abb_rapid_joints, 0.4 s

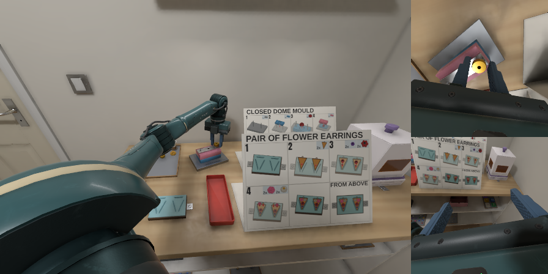R joints -18 50 76 138 -67 82 -32, 299 -342 1127, 77 54 -34, 63 -67 38, 110. L joints 70 45 -50 55 -116 102 22, 566 443 887, 0 0 -100, 33 -94 0, 33. Torso joints 334. Base. Head 44 31. Camera 94 63 1286, 62 60 -51, 70 -72 0
T_ROB_R: MoveAbsJ [-17.9,50.2,76.1,137.7,-67.0,82.3,-31.7], vmax, fine, tool0;
T_ROB_R: g_MoveTo 110.0;
T_ROB_L: MoveAbsJ [69.9,45.1,-50.1,55.4,-116.4,101.9,22.1], vmax, fine, tool0;
T_ROB_L: g_MoveTo 32.5;
Set_torso [334.1];
Set_base [0.0,0.0,0.0];
Set_head [44.0,30.9];

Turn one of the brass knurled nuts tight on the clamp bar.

T_ROB_L: MoveAbsJ [68.2,44.1,-45.7,55.4,-119.6,103.2,75.3], vmax, fine, tool0;
Set_base [-0.2,0.1,0.0];
Set_head [43.9,30.9];
